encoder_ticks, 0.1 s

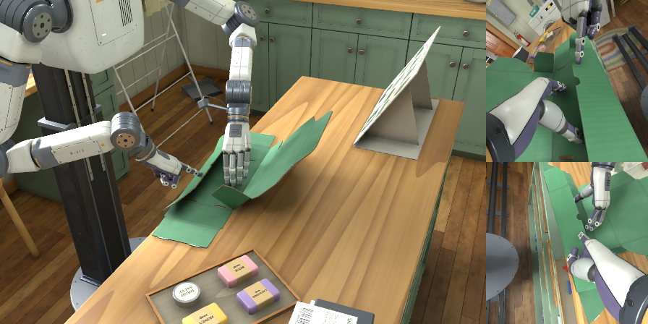R joints -16 25 -24 127 24 -74 -18, 299 -121 832, -9 -12 -99, 61 77 -15, 0, tips 25 84 87, 21 149 90, 6 40 64, -10 37 59, -21 38 54. L joints 44 42 -86 104 51 -34 -4, 410 57 814, 3 -3 -100, -34 94 -4, 96, tips 16 13 123, 21 -106 124, 5 -107 126, -13 -107 122, -28 -103 103. Torso joints 802. Base. Camera 996 -985 1624, -39 74 -55, 89 45 -3
1862,2333,1777,3494,2321,1207,1842,0,25,84,87,21,149,90,6,40,64,-10,37,59,-21,38,54,2547,2528,1064,3234,2623,1666,2007,96,16,13,123,21,-106,124,5,-107,126,-13,-107,122,-28,-103,103,802,0,0,2048

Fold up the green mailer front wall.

1729,2430,1823,3512,2440,1450,1741,0,26,84,87,18,152,84,6,40,64,-10,37,59,-21,38,54,2549,2517,1047,3210,2646,1668,1983,90,16,4,125,21,-106,124,8,-107,127,-13,-107,122,-28,-104,102,801,0,0,2048
